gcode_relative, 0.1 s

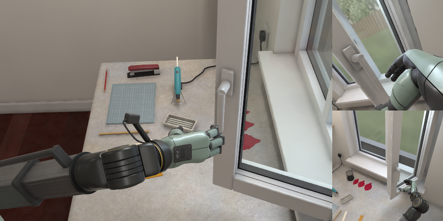R 522 -547 549, 71 50 -50, 61 -79 6, 60, tips 15 9 124, 21 84 126, 4 84 125, -12 85 122. Camera 34 -1009 1235, 48 55 -68, 72 -70 -6

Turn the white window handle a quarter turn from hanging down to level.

G91 G1 X9.0 Y-4.9 Z3.3 A1.6 B-1.0 C-1.7 S59.7
